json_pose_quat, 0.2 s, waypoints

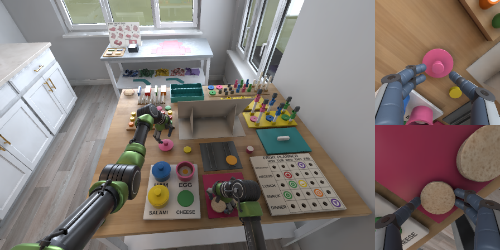R 412 -161 885, 0 0 -100, -65 -76 0, 62, tips 0 -40 145, 12 40 147, -12 40 147. L 764 95 942, 0 0 -100, 64 -77 0, 44, tips 0 31 145, 12 -30 147, -12 -30 147. Base. Camera 115 -4 1691, 70 -3 -71, -5 -100 0
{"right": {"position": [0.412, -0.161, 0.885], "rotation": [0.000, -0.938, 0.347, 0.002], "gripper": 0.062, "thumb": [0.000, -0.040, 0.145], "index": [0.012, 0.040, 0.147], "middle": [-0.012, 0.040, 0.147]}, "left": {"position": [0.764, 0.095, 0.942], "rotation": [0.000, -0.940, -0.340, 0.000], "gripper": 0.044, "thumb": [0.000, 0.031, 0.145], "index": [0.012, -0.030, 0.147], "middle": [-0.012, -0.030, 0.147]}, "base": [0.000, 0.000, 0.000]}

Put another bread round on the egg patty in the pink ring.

{"right": {"position": [0.414, -0.159, 0.899], "gripper": 0.047, "thumb": [0.000, -0.036, 0.145], "index": [0.012, 0.037, 0.147], "middle": [-0.012, 0.036, 0.146]}, "left": {"thumb": [0.000, 0.031, 0.146]}}
